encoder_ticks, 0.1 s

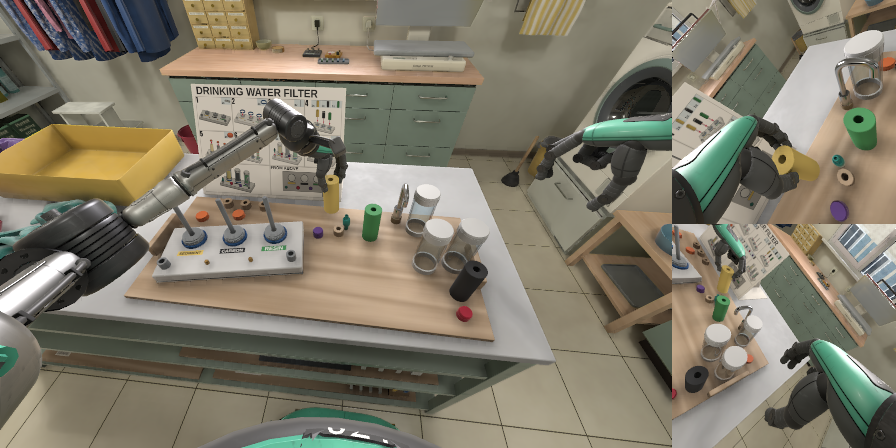R joints 74 83 -60 110 95 -63 -5, 472 -326 1122, 2 1 -100, 86 51 2, 68, tips 15 5 124, 24 89 125, 6 89 125, -10 40 66, -22 39 60. L joints 61 30 -56 82 54 -65 12, 605 87 990, 0 -1 -100, -87 50 -1, 33, tips 15 -21 124, 24 -69 125, 6 -71 125, -10 -41 58, -21 -40 53. Torso joints 334. Base. Head 7 45. Camera 100 10 1390, 67 9 -74, 12 -99 -1
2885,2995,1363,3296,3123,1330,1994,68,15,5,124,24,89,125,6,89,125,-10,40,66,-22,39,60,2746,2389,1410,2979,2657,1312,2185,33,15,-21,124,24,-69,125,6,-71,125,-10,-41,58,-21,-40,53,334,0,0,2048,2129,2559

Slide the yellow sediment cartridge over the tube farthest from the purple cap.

2885,2995,1363,3297,3123,1330,1995,68,15,5,124,24,89,125,6,88,125,-10,41,65,-21,39,60,2747,2392,1412,2981,2660,1310,2183,18,17,-44,118,22,-58,122,6,-58,121,-11,-42,57,-21,-41,52,334,0,0,2048,2130,2559
